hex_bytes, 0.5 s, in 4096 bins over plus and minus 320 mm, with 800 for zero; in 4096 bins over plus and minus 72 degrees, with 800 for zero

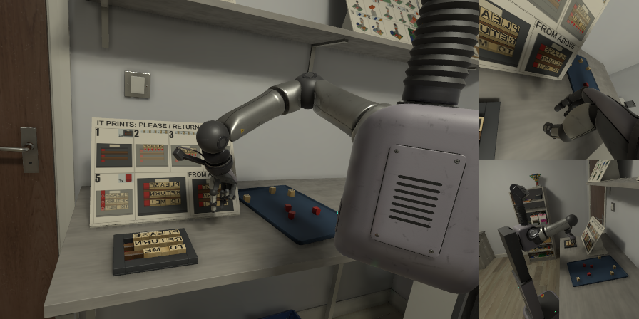R -25 287 677, -5 99 -11, 44 12 89, 16, tips 13 20 104, 13 60 106, 5 36 61, -8 34 55. Base. Camera 379, 2 23 97, 99 -10 0

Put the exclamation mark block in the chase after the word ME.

74DA4472D86D89FCA6CE6800800800800800800800800800800800800800800800
